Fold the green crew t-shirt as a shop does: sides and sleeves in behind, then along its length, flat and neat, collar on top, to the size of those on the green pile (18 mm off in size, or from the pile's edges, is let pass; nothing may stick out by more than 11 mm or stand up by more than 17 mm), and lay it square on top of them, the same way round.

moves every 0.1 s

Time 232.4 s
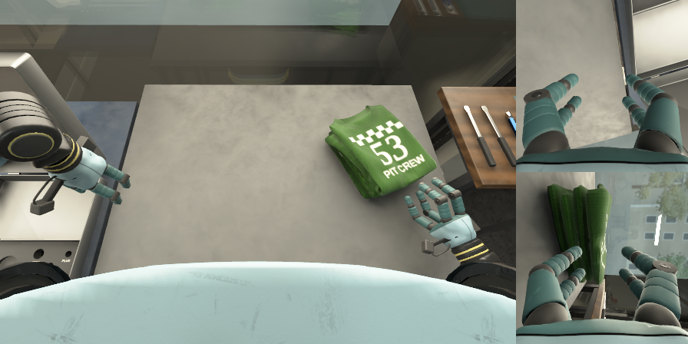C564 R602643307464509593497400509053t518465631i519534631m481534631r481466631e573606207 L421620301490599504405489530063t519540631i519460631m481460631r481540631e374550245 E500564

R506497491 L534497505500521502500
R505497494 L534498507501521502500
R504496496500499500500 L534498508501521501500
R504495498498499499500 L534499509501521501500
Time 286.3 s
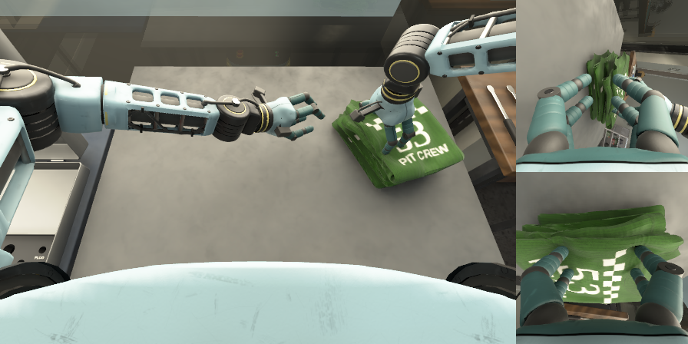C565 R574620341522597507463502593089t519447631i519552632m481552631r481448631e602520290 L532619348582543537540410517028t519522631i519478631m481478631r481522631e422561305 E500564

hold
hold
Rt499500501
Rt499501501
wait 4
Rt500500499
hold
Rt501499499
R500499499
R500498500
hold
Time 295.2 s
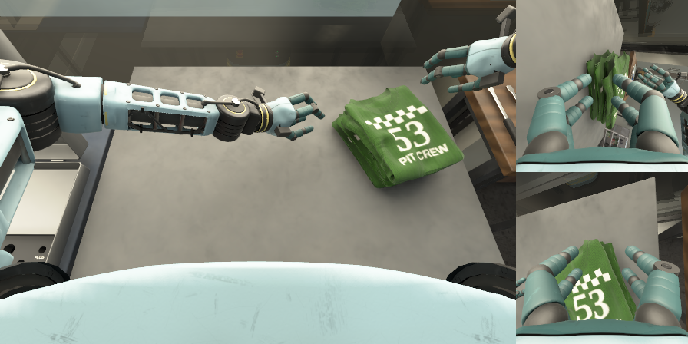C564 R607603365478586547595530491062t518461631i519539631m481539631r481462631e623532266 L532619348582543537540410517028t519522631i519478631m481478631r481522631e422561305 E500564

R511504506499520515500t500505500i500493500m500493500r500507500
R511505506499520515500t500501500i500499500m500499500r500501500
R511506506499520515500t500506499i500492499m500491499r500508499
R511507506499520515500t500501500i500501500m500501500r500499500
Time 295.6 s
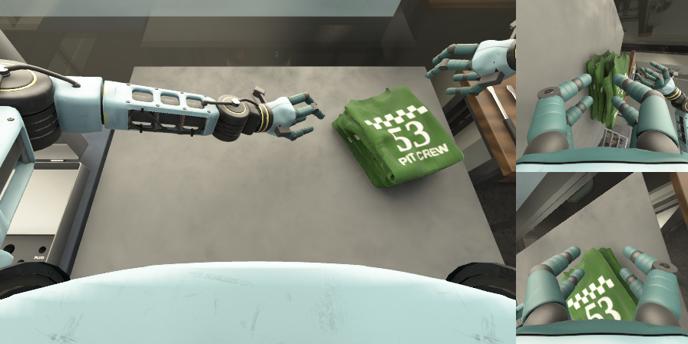C565 R611605368474582551584545470055t518464631i519535631m481535631r481465631e623534267 L532619348582543537540410517028t519522631i519478631m481478631r481522631e422561305 E500564

R510508506499520515500t500499500i500501500
R509509506499520515500t500499500i500502500m500503500r500497500
R509509506499520515500r500499500
R509510506498520515500t500501500i500498500m500498500r500502500
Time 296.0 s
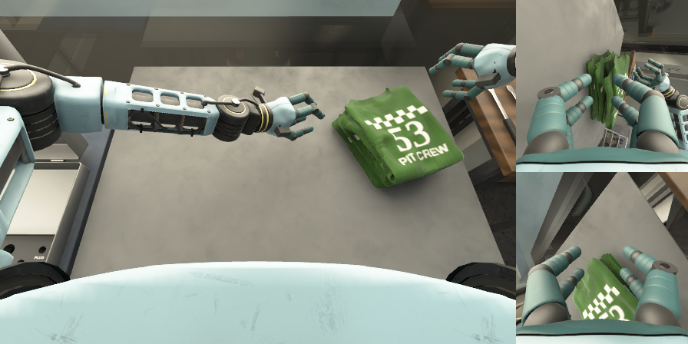C565 R614608370472578556566557452055t518464631i519536631m481536631r481464631e623536268 L532619348582544537540410517028t519522631i519478631m481478631r481522631e422561305 E500564

R508511505498520515500i500499500m500499500r500501500
R508511505498520514500r500501500
R507511505499520514500t500501500i500499500
R506511505499519514500
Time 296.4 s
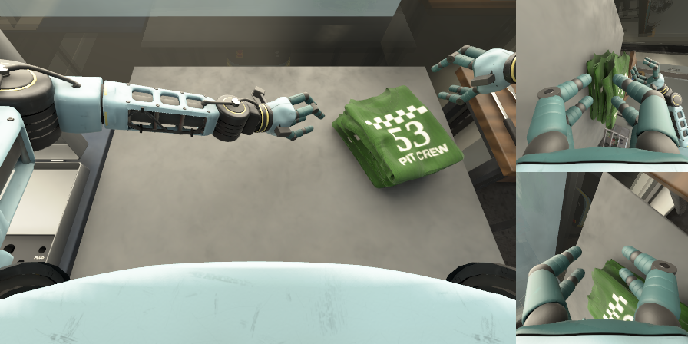C565 R617611373472575560543565438054t518465631i519535631m481535631r481465631e623538270 L532619348582544537540410517028t519522631i519478631m481478631r481522631e422561305 E500564

R504508503499513510500
hold
R500500500500503502500
hold
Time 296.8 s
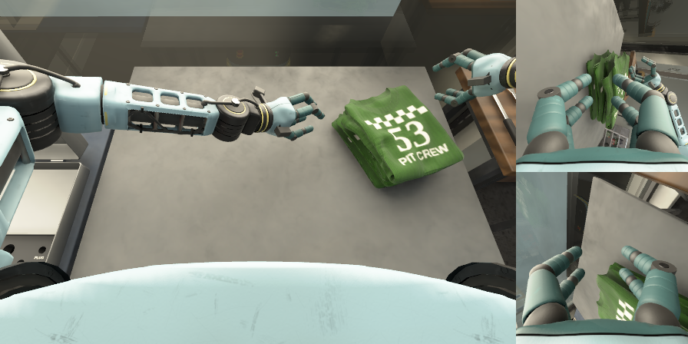C565 R619614374473573562530568433052t518466631i519534631m481535631r481465631e622539271 L532619348582544537540410517028t519522631i519478631m481478631r481522631e422561305 E500564

hold
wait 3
R498498498
hold
hold
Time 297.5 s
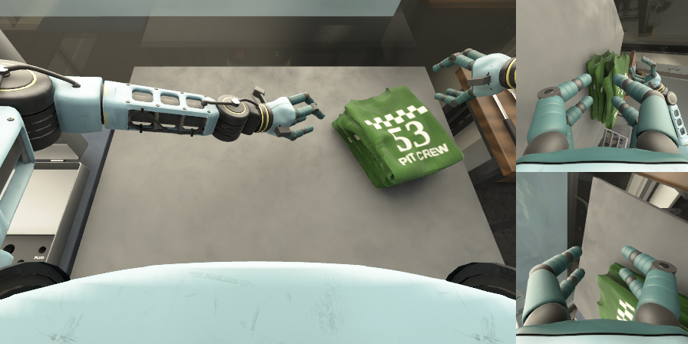C565 R618614374473573562529568433052t518466631i519534631m481535631r481465631e622539271 L532619348582543537540410517028t519522631i519478631m481478631r481522631e422561305 E500564

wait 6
R499498499
Re500502501 L499499499e501500501
R499497499e500505499 Le500500502
Re500508497 Le500500503
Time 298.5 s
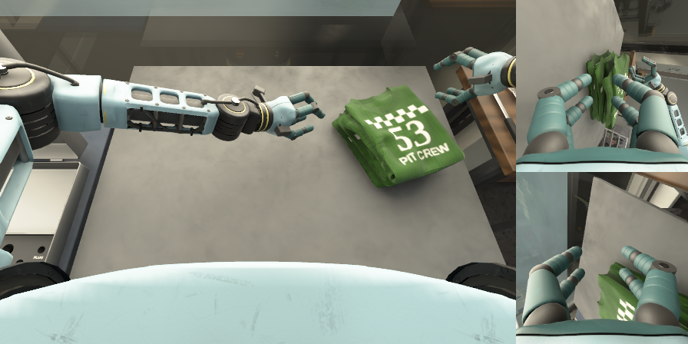C564 R618613374473573563530568433052t518466631i519534631m481535631r481465631e623539271 L532618348582543537540410517028t519522631i519478631m481478631r481522631e422560305 E500564

Re501511496 Le500501504
Re501513495 Le500500504
Re501515495 Le500501503
R498499498e500515496 Le500501502
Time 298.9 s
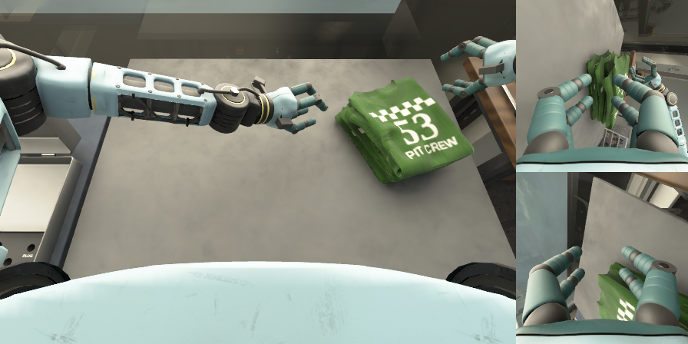C563 R617607372473573563529568433052t518466631i519534631m481535631r481465631e621537267 L531613347582543537540410517028t519522631i519478631m481478631r481522631e420555305 E500564

Re500515496 Le500502502
hold
R499499499e500510499 L499500499e501501501
R499499499e500507500 Le501501502
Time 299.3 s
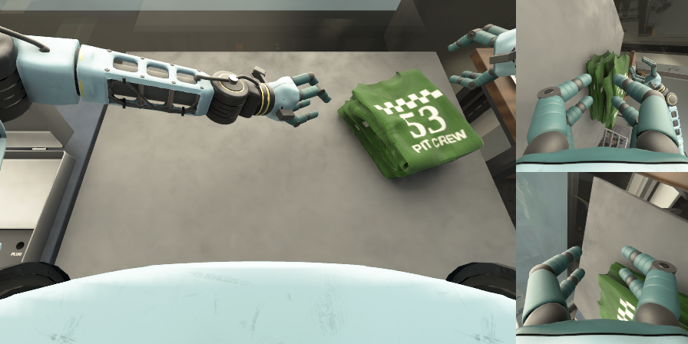C564 R617602373474573563529568433052t518466631i519534631m481535631r481465631e620536266 L530608348583544536540410517028t519522631i519478631m481478631r481522631e419550309 E500564

Re499503501
hold
hold
hold
hold
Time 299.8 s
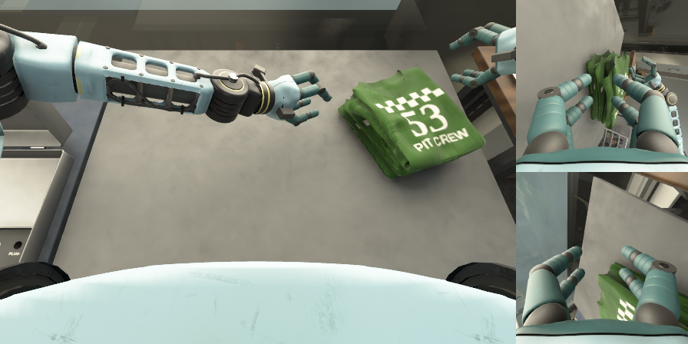C564 R617601373474573563528568433052t518466631i519534631m481535631r481465631e620536266 L530607348583543536540410517028t519522631i519478631m481478631r481522631e419549309 E500564

R499499499
R498500501500499500500
R497502503500498500500 L499499499
R496503504
R496503505500497500500
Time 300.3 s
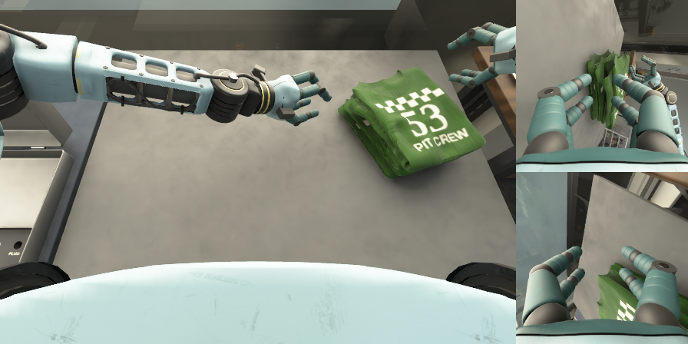C564 R617602374473573562529568433052t518466631i519534631m481535631r481465631e620536268 L530606348583543536540410517028t519522631i519478631m481478631r481522631e419549309 E500564

R496503505
R496502505500497499500
R496502505
R496503504500497500500
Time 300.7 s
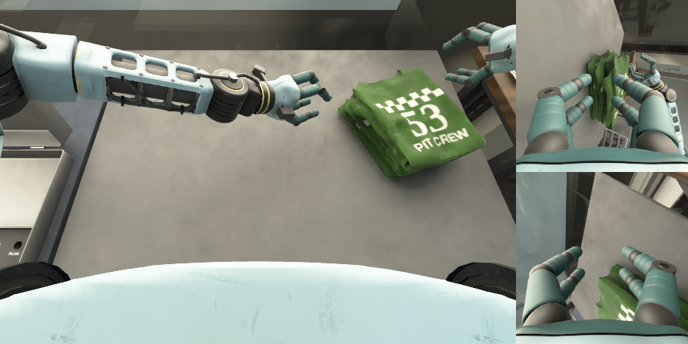C564 R616603376471574561532568434052t518466631i519534631m481535631r481465631e619537270 L530606348583543536540410517028t519522631i519478631m481478631r481522631e419549309 E500564

R496503504500497500500
R496504504500497500500
R496504504500497499500
R495504504500497500500
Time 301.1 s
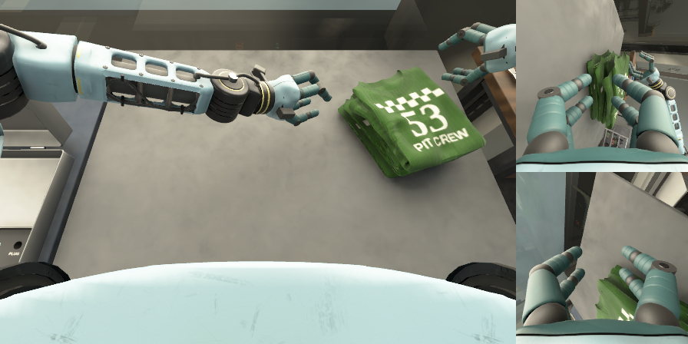C564 R615605378469574560534568435052t518466631i519534631m481535631r481465631e617538273 L530606348583543536540410517028t519522631i519478631m481478631r481522631e419549309 E500564

R496504503500497500500
R496505502500496500500
R496504502500496500500e494502512
R496505500e495501510
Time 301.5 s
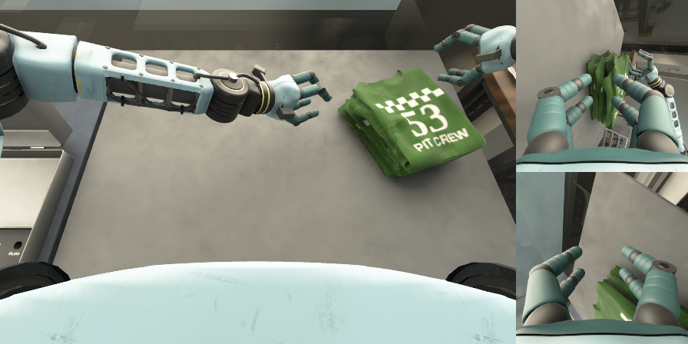C564 R614607379467574559537567436052t518466631i519534631m481535631r481465631e616539276 L530606348583543536540410517028t519522631i519478631m481478631r481522631e419549309 E500564

R497505500e495499508
R496506499e496499506
R496506498500500499500
R496506498
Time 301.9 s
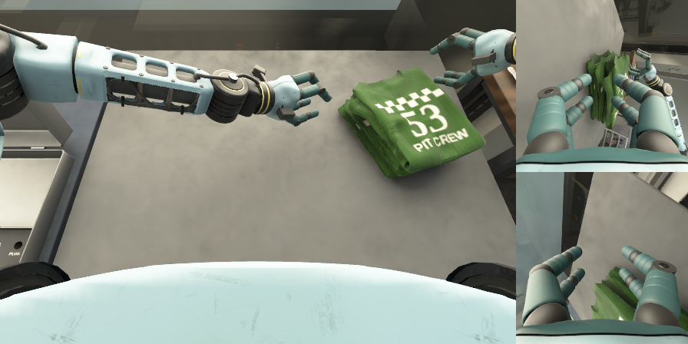C564 R613609379466574558537567436052t518466631i519534631m481535631r481465631e615539278 L530607348583543536540410517028t519522631i519478631m481478631r481522631e419549309 E500564

R495504498
R495503498
R495501498
R495500498
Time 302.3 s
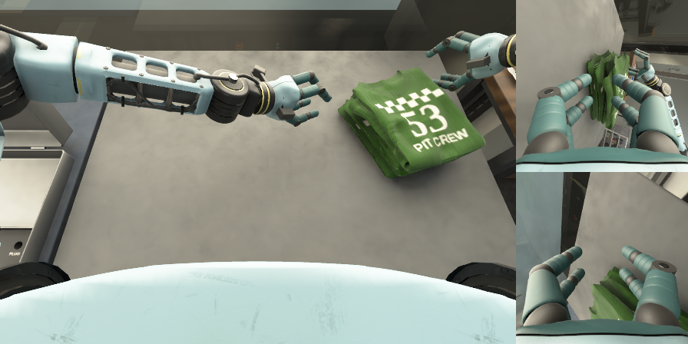C564 R612611379466574558538567436052t518466631i519534631m481535631r481465631e615539278 L530607348583543536540410517028t519522631i519478631m481478631r481522631e419549309 E500564

R495499497
R495499497
R495498497
R495498498
